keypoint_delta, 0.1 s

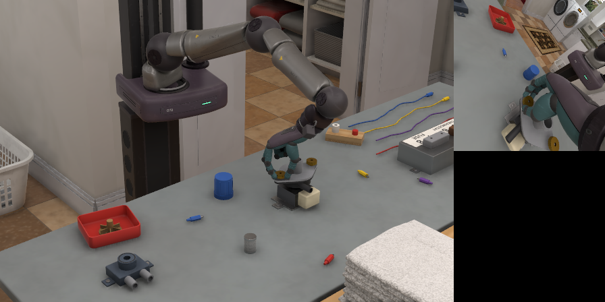R 137 916 1678, -1 100 0, -94 -1 35, 18, tips 13 30 124, 25 60 125, 5 65 126, -10 43 56, -22 42 51. Base. Camera 1014, 0 45 89, 100 0 0

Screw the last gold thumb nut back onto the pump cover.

R500500503486499503516500498t507527490i497488496m500483492r500500500l500500500 B500500500
